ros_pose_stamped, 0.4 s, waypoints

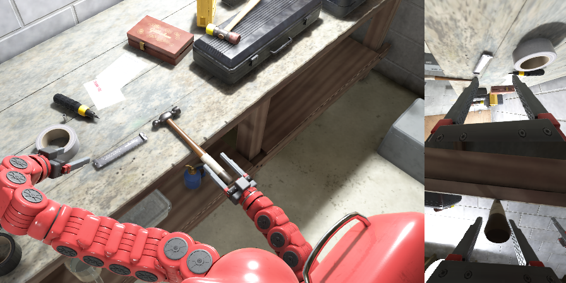R 542 407 30, 45 89 4, -89 45 -1, 54. L 353 756 111, 74 3 -67, -4 100 0, 71. Camera -78 172 1045, 55 22 -81, 40 -92 2
right_pose: {position: {x: 0.5425, y: 0.4071, z: 0.0303}, orientation: {x: -0.368, y: 0.588, z: 0.375, w: 0.615}}
right_gripper: {position: 0.0545}
left_pose: {position: {x: 0.3531, y: 0.7558, z: 0.1112}, orientation: {x: -0.017, y: 0.913, z: 0.009, w: 0.408}}
left_gripper: {position: 0.0712}

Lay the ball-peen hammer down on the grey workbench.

right_pose: {position: {x: 0.5222, y: 0.3697, z: 0.0823}, orientation: {x: -0.400, y: 0.643, z: 0.343, w: 0.556}}
left_pose: {position: {x: 0.3526, y: 0.7563, z: 0.1114}, orientation: {x: -0.017, y: 0.913, z: 0.009, w: 0.408}}
